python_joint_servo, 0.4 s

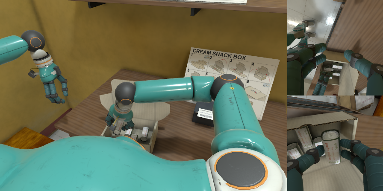R joints 89 33 -76 111 64 -72 19, 410 74 120, 27 29 -92, 12 94 33, 27, tips 0 -27 145, 12 16 146, -12 18 146. L joints 83 82 -62 102 106 -89 -139, 447 301 231, -1 -14 -99, 100 0 -1, 32, tips 0 25 145, 12 -24 146, -12 -24 146. Torso joints 479. Base. Camera -119 -118 676, 80 12 -59, 12 -99 -4
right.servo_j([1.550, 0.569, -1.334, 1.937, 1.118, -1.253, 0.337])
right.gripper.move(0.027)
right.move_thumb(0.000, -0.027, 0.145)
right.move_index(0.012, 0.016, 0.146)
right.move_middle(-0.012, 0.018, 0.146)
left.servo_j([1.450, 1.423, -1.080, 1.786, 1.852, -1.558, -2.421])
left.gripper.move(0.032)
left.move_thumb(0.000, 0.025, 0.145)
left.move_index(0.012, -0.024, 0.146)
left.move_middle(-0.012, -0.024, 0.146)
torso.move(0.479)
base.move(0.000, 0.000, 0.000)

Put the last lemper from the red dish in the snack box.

right.servo_j([1.491, 0.539, -1.403, 1.887, 1.020, -1.187, 0.348])
right.gripper.move(0.012)
right.move_thumb(0.000, -0.019, 0.144)
right.move_index(0.012, 0.009, 0.144)
right.move_middle(-0.012, 0.012, 0.144)
left.servo_j([1.451, 1.424, -1.079, 1.787, 1.852, -1.558, -2.421])
